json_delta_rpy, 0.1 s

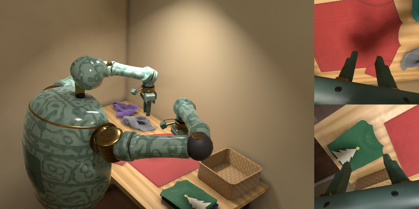R 403 -257 252, -2 0 -100, 26 97 0, 62. L 521 121 254, 0 1 -100, 35 94 1, 35. Base. Camera -495 -1105 1041, 60 68 -42, 77 -64 6

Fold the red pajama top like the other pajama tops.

{"right": {"position": {"x": -0.1, "y": 2.4, "z": -3.4}, "rotation": {"roll": 0.0, "pitch": 0.0, "yaw": 2.3}, "grip": 0.32}, "left": {"position": {"x": -3.4, "y": 0.1, "z": -3.8}, "rotation": {"roll": 0.0, "pitch": 0.0, "yaw": -1.5}}}
